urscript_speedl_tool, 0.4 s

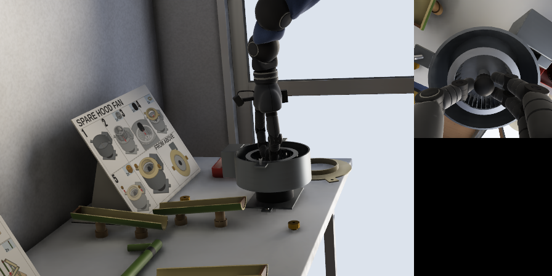R 118 487 1659, 1 100 0, -11 0 99, 27, tips 0 -25 177, 15 23 178, -15 25 178. Base. Camera 1412, -2 26 97, 100 9 0

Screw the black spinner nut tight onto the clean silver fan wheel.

speedl(in_tool([0.002, -0.002, 0.001, -0.01, 0.01, 0.72]), a=5)
rq_move(239)
set_thumb([0.000, 0.018, -0.006])
set_index([0.000, -0.014, -0.006])
set_middle([0.000, -0.008, -0.004])
set_base([0.000, 0.000, 0.000])
